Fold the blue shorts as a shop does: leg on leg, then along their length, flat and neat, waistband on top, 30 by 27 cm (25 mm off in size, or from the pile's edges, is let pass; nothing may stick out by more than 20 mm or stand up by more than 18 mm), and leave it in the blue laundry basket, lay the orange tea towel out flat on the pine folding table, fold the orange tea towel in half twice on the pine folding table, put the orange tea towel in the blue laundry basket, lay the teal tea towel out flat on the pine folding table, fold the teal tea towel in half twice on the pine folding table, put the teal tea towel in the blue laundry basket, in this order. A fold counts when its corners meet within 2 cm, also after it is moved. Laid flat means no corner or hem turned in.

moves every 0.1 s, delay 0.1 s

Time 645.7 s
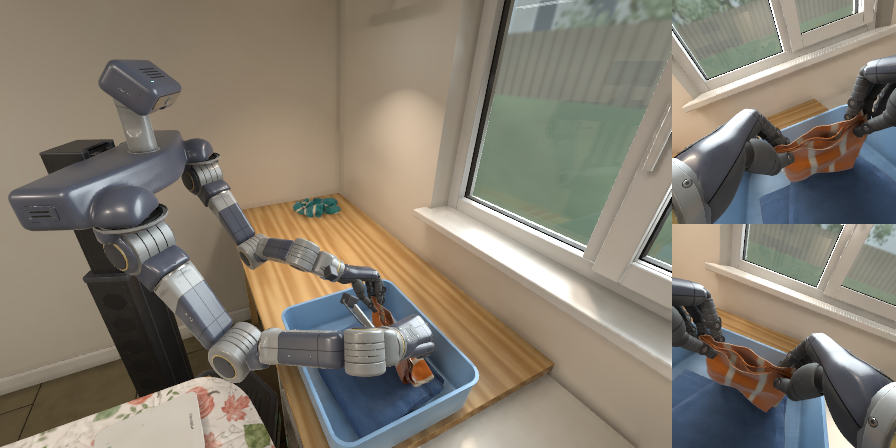C527 R537641372509589545587471540000t515536625i522552626m501550626r487547622l472549609e446636361 L524641400540588477413529460000t515463625i521449626m505447627r487453622l473451610e433635458

R488514496 L488515495
R488514495 L487515495
R487515495 L487514496
R487515496 L487515496
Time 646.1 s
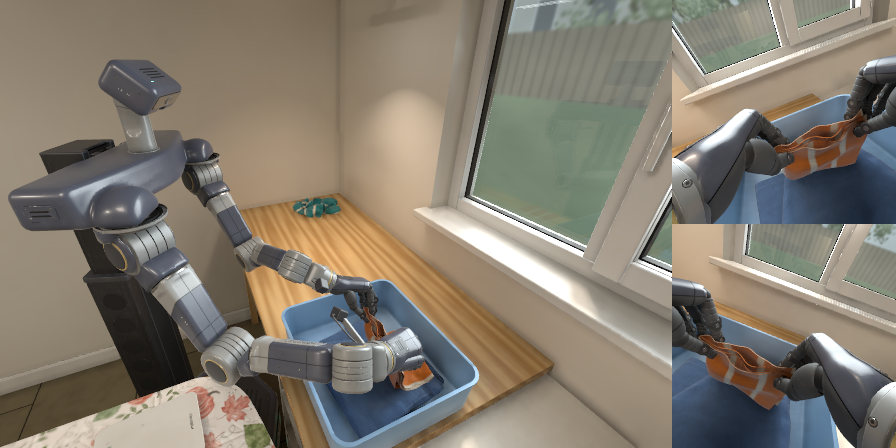C527 R532648370509589545587471540000t515536625i522552626m501550626r487547622l472549609e441640362 L519648398540588477413529460000t515463625i521449626m505447627r487453622l473451610e430638459

R487514495 L487515495
R487515495500500501500 L487516495
R487515495 L487515495500500501500
R487514495 L487515495
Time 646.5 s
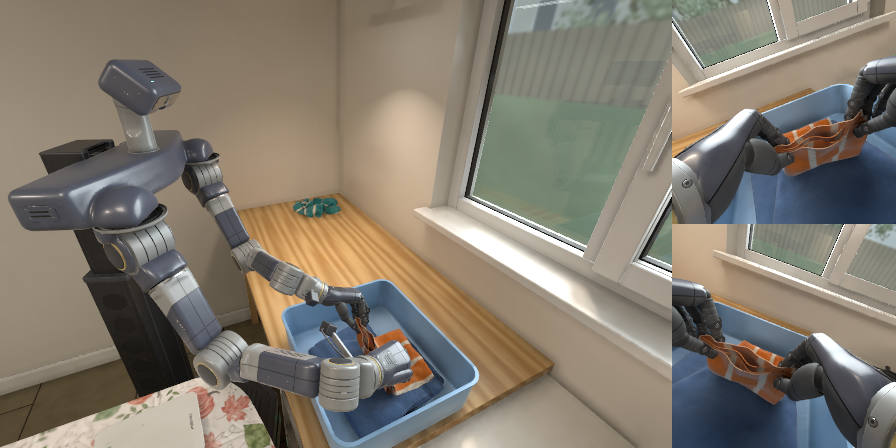C527 R526655367508589546587471540000t515536625i522552626m501550626r487547622l472549609e436644363 L514655395540589477413529460000t515463625i521449626m505447627r487453622l473451610e426641459

R487514495 L487514495
R487514495499500501500 L487514495
R487513495 L487514495499500501500
R488513495499500501500 L488513495
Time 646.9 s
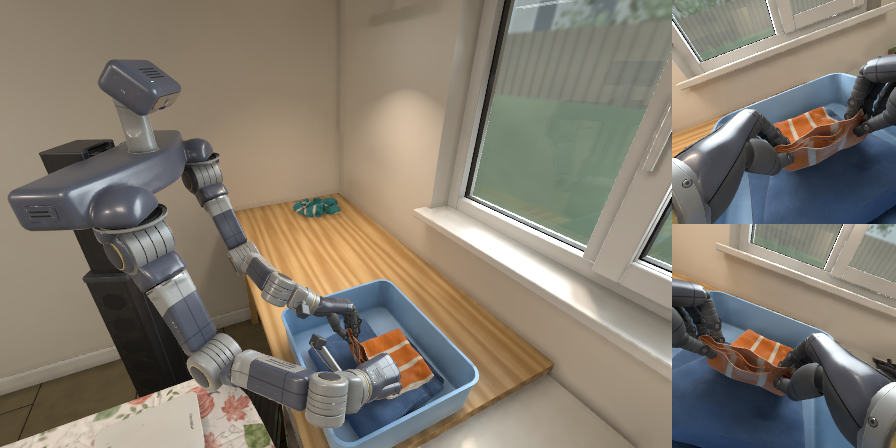C527 R521662365508589545587472540000t515536625i522552626m501550626r487547622l472549609e431646364 L508662393539589476413528460000t515463625i521449626m505447627r487453622l473451610e423643460

R488513496499500502500 L488512496499500502500
R488512496 L488512496
R489510496499500501500 L489511496500500501500
R490509496499500501500 L490510496499500501500
